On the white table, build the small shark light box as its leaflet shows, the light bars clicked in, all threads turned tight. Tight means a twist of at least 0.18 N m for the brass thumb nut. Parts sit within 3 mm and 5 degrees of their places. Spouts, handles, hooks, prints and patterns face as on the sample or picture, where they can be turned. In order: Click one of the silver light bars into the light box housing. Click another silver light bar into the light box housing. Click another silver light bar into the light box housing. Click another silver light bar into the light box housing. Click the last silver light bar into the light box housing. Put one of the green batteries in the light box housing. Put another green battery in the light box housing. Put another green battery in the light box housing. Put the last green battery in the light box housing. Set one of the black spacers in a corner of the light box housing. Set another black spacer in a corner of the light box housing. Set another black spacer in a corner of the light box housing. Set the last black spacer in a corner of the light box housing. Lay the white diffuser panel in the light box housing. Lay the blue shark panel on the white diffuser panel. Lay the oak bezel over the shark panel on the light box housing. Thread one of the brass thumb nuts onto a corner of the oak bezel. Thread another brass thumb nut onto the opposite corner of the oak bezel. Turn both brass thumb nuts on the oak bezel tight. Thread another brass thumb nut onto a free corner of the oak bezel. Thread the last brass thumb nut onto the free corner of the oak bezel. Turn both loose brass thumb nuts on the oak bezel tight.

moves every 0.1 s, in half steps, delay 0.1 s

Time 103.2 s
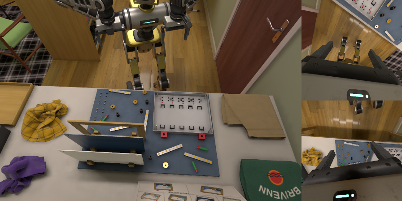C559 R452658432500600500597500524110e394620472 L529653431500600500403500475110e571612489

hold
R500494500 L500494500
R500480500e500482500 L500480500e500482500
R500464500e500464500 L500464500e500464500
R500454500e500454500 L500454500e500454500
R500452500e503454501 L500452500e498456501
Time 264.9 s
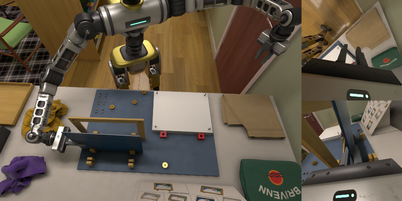C559 R424701316598521495495500400003e380670388 L627653397500600500555500417026e606614464

hold
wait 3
R499492503
R499478503
R499466503
R499458503
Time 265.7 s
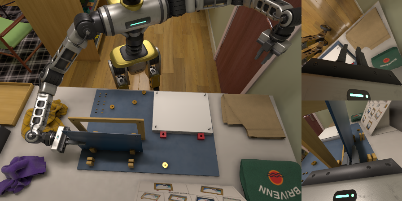C559 R424700316597523494494500400003e378669389 L627653397500600500555500417026e606614464

R502456503
R502460503
R502468503
hold
hold
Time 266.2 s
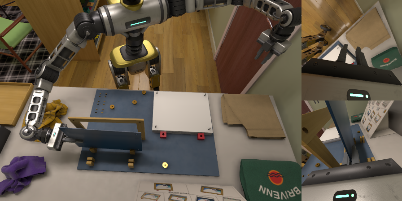C559 R424693316597524494494499400003e375666390 L627653397500600500555500417026e606614464

R501486502
R501468502
R501444502
R502428503
R504416502
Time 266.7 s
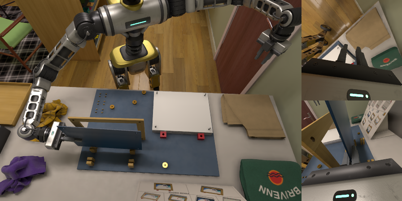C559 R424687316597524495494500400003e374664391 L627653397500600500555500417026e606614464

R516406504
R530398508
R537390511
R539384512
R541382511
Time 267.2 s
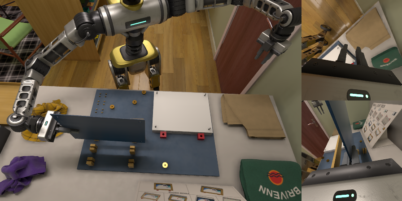C559 R431660318597524495494501400003e367654392 L627653397500600500555500417026e606614464

R542382513
R543382514
R548390518500500493500
R559416533509500492500
R570450549518500492500
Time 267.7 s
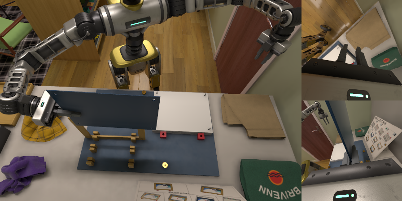C559 R442633321597523495494501400003e364644388 L627653397500600500555500417026e606614464

R574502563527500491500
R569546571533500490500
R562574570536500491500
R558578568534500492500
R558580568533500493500
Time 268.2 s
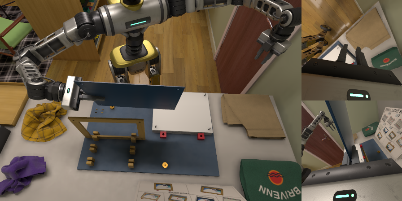C559 R460636337598521499493527404003e363645392 L627653397500600500555500417026e606614464

R559580570533500493500e502526520
R559580570534500494500e505526513
R559582570532498495500e513536506
R561580569531498494500e520548502
R561580569533498493500
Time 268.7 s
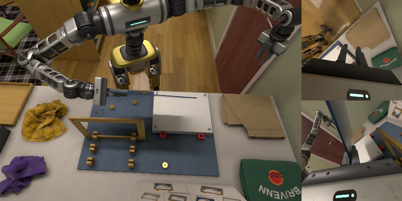C559 R476658355598519504493555417003e364650395 L627653397500600500555500417026e606613464

R563580568534498494500
R566580561535498496500
R569578550538500494500
R569574539542500492500
R568566525546500492500
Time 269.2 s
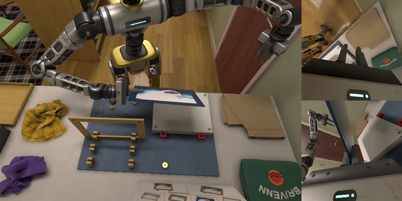C559 R495682372598516510492582443003e376669393 L627653397500600500555500417026e606614464

R567558512549502492500
R566552501551502491500
R562550496549500492500
R557544495544500493500
R548538495537500492500
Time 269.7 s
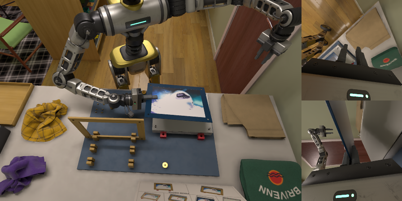C559 R511698372599509514494599485003e393683393 L627653397500600500555500417026e606614464

R531534498524500493500
R517528502510500494500
R505514501
hold
hold
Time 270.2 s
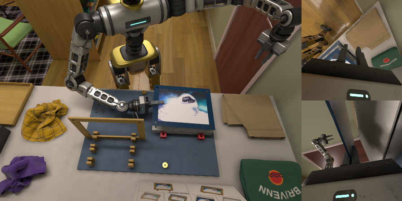C559 R517705371599505515495600501003e399687394 L627653397500600500555500417026e606614464

R501496502499498494500
R501496502499498491500
R501494502499500491500
hold
hold
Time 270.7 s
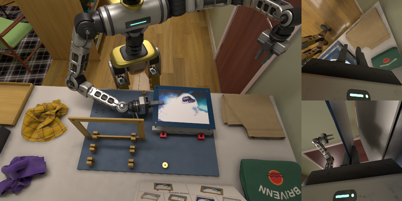C559 R517706371599504516496600501003e400688395 L627653397500600500555500417026e606614464

R501498502
R503502501498500497500
R503508501
R501514502
R501518502
